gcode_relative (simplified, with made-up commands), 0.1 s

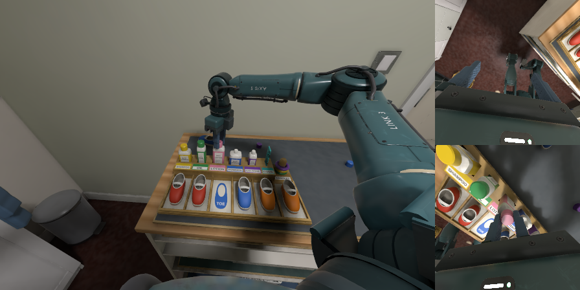R 511 -233 147, 2 1 -100, 51 -86 0, 25. L 330 237 252, 0 0 -100, 0 -100 0, 110. Base. Camera 109 -37 461, 73 -35 -59, -43 -90 0

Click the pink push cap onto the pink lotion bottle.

T1 G91 G1 X-0.1 Y-0.6 Z0.5 A0.0 B0.0 C0.0 S0.0
